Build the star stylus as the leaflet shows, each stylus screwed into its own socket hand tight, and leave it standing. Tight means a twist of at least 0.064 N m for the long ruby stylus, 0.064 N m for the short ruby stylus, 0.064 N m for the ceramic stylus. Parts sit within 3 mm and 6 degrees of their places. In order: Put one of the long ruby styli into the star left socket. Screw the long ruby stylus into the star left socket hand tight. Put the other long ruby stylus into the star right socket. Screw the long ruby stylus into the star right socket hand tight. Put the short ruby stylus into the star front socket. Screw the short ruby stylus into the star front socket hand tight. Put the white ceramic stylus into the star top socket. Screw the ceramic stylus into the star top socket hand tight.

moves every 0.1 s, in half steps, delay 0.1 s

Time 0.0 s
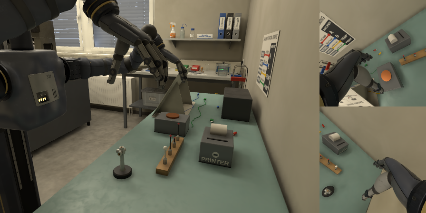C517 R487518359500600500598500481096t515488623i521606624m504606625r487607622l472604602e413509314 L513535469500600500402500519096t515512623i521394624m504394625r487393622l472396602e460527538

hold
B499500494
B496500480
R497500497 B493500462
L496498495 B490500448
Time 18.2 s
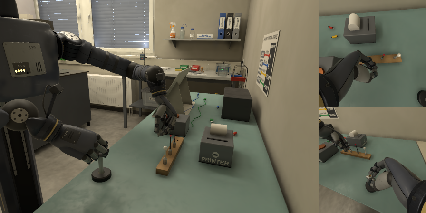C517 R458575380518578560596500471012t516533624i523560625m506560624r490540563l479540557e358545314 L501576420460581456410456500004t515463624i524444625m506443625r490457556l478458551e467534516

R560500496499494498500r500500497l500500498 L450502464473470538500
R551502497499496498500r500500497l500500498 L453504465473470538500
R537506497500496500500 L455506465472468541500
R521512497r500501497l500501498 L463508466472468541500
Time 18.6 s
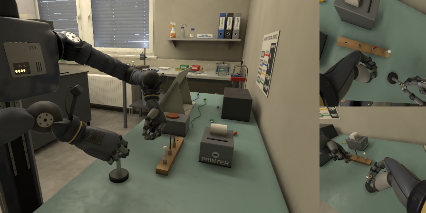C517 R471575380515578561597500476012t517532624i524559624m506559625r490540560l479540554e370544317 L490576411454555431428431493004t515463624i524444625m506443625r490457556l478458551e464540517

R508518498t499509498i499497500m500497499l500501498 L468510467472468541500
R502518499t498510497i499496499m500496498l500501498 L473512467472468541500e475532505
Rt497511497i499495499r499501499 L475514468473470538500
R500518500m500496498l500501499 L479514471477474533500
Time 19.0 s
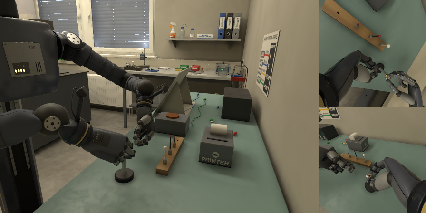C517 R474575380515578561597500477012t520532624i523560625m506559624r491541557l478541552e372544317 L482577402461525411455411495004t515463624i524444625m506443625r490457556l478458551e458548518

Rr499502499 L484512475482478529500
L490508483486484519500
L494506490491490512500
L497502495495494507500
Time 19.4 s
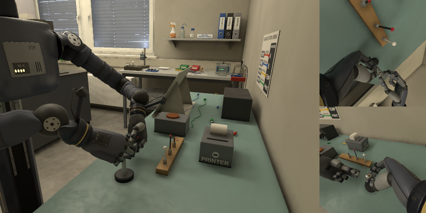C517 R474576379515578561597500477011t520532624i523559625m506558624r490543556l478542551e372544317 L479578396474504404474403503004t515463624i524444625m506443625r490457556l478458551e453554517

L501502497497496504500
L503502496
hold
hold
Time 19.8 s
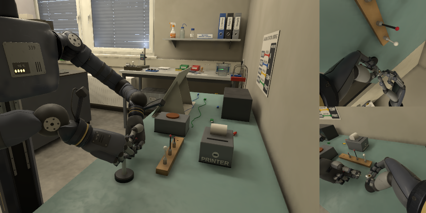C517 R474576379515578561597500477011t520532624i523559625m506558624r490543556l478542551e372544317 L478578396477500403477403505004t515463624i524444625m506443625r490457556l478458551e452556517

hold
L503502501
hold
L504502500
hold
L504502500499500503500
Lm500506497
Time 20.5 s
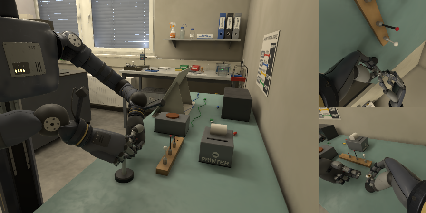C517 R474576379515578561597500477011t520532624i523559625m506558624r490543556l478542551e372544317 L478578396477500403477403505004t515463624i524444625m506443625r490457556l478458551e452556517

L503502501500500500500
L503502498
L505502493500508500500
L508500489500514500500
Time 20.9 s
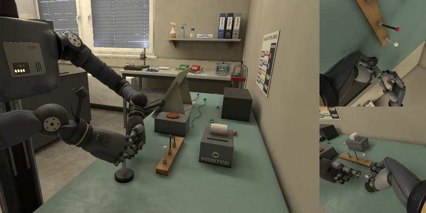C517 R474576379515578561597500477011t520532624i523559625m506558624r490543556l478542551e372544317 L478579396476500403478403505004t515463624i524444625m506443625r490457556l478458551e452556517

L510500485500518500500
L507502484501518502500
L503500485
L498500485
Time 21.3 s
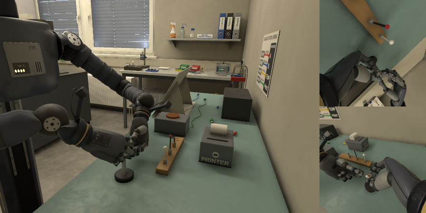C517 R474576379515578561597500477011t520532624i523559625m506558624r490543556l478542551e372544317 L479578393464500407479403508004t515463624i524444625m506443625r490457556l478458551e455556512

L498502488
L499502489500500500500
L499502489
L500502491499500498500
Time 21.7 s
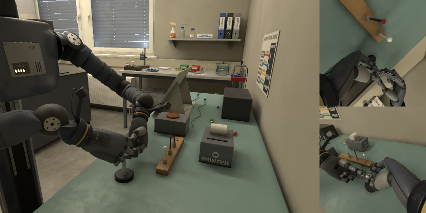C517 R474576379515578561597500477011t520532624i523559625m506558624r490543556l478542551e372544317 L478578390464500407479403508004t515463624i524444625m506443625r490457556l478458551e455556510

L498500492494500485500t501489497i499506498
Rt496512497i499494498m500496499 L499500494488500470500t501488496i498507497m500507497
L497500495480500452500t501487496i498508497
L497500495474500437500e472516525
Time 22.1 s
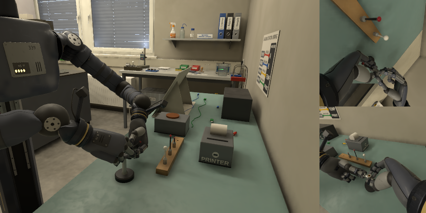C517 R474576379515578561597500477011t521533624i523559625m506558624r490543556l478542551e372544317 L478578390464500407463408514004t515463624i524444625m506444624r490457556l478458551e454557511

L497500495473500431500
L497500495472500429500
L497500495469500428500
L498500497472500433500
